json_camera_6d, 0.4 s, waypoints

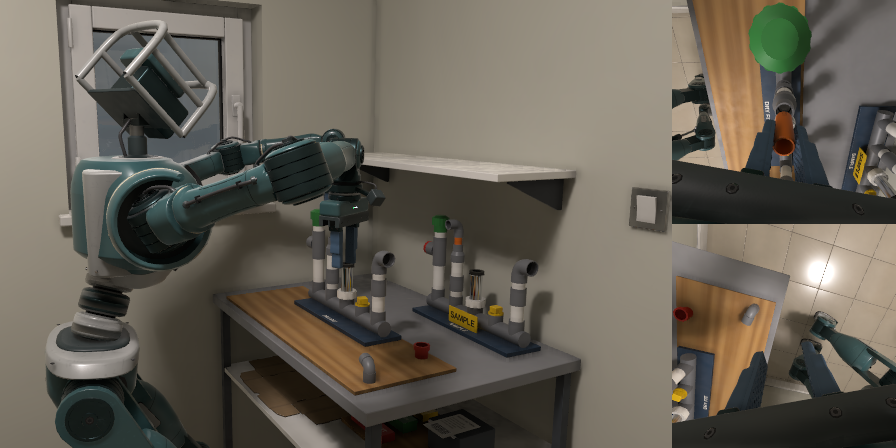R 16 70 1251, -1 99 17, -55 14 -83, 39. L -9 -27 1780, -1 98 17, 97 -3 24, 20. Base. Camera 568, 1 -99 -17
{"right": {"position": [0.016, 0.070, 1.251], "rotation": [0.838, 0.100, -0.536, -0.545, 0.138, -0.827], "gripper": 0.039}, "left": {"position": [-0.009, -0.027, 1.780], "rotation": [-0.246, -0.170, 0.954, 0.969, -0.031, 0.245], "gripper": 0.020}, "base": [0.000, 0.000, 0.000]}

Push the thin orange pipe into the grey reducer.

{"right": {"position": [0.016, 0.071, 1.251], "rotation": [0.838, 0.101, -0.536, -0.545, 0.137, -0.827], "gripper": 0.039}, "left": {"position": [-0.009, -0.007, 1.785], "rotation": [-0.246, -0.164, 0.955, 0.969, -0.025, 0.246], "gripper": 0.000}, "base": [0.000, 0.000, 0.000]}
